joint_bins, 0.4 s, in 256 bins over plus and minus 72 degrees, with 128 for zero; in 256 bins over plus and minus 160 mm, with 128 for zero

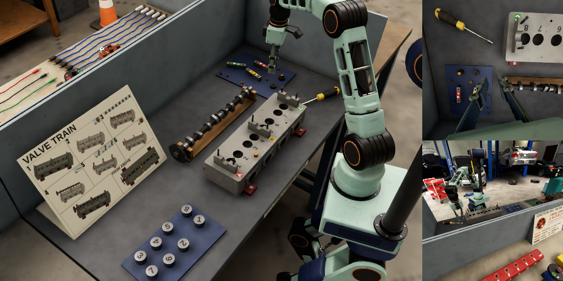R joints 50 34 1 78 0 69 -49, 397 -427 169, -1 2 -100, 0 100 2, 26. Torso joints 355. Base. Camera 168 914 1140, 24 -66 -72, -94 -34 0

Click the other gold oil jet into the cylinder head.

138 151 127 92 129 140 117 48 128 128 128 128
